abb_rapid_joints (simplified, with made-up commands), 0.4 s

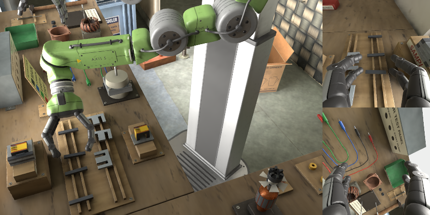R joints 42 -29 88 66 122 151 118, 390 -454 174, 19 -8 -98, 73 -65 20, 126, tips 18 -74 147, 18 74 147, -18 74 147, -18 -74 147. L joints -37 18 47 19 92 116 -28, 584 60 51, 33 69 -64, 90 -43 0, 65, tips 18 41 146, 18 -41 147, -18 -40 147, -18 41 147. Torso joints 739. Base. Camera 756 615 695, -48 -56 -68, -76 65 0
T_ROB_R: MoveAbsJ [42.3,-29.1,88.3,66.3,121.7,151.2,118.5], v10, fine, tool0;
T_ROB_R: g_MoveTo 126.1;
T_ROB_R: Set_thumb [18.4,-73.8,146.7];
T_ROB_R: Set_index [18.4,73.6,146.7];
T_ROB_R: Set_middle [-18.4,73.6,146.7];
T_ROB_R: Set_ring [-18.4,-73.6,146.7];
T_ROB_L: MoveAbsJ [-36.5,18.5,46.9,19.2,91.9,116.5,-27.7], v10, fine, tool0;
T_ROB_L: g_MoveTo 65.4;
T_ROB_L: Set_thumb [18.4,40.8,146.5];
T_ROB_L: Set_index [18.4,-40.6,146.6];
T_ROB_L: Set_middle [-18.4,-40.3,146.7];
T_ROB_L: Set_ring [-18.4,40.5,146.6];
Set_torso [739.0];
Set_base [0.0,0.0,0.0];

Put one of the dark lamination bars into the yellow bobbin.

T_ROB_R: MoveAbsJ [42.3,-29.1,88.4,66.3,121.7,151.2,118.4], v10, fine, tool0;
T_ROB_L: MoveAbsJ [-36.6,19.3,44.0,19.5,93.1,114.6,-25.4], v40, fine, tool0;
T_ROB_L: g_MoveTo 65.8;
T_ROB_L: Set_thumb [18.4,40.9,146.4];
T_ROB_L: Set_index [18.4,-40.9,146.6];
T_ROB_L: Set_middle [-18.4,-40.6,146.7];
T_ROB_L: Set_ring [-18.4,40.2,146.8];
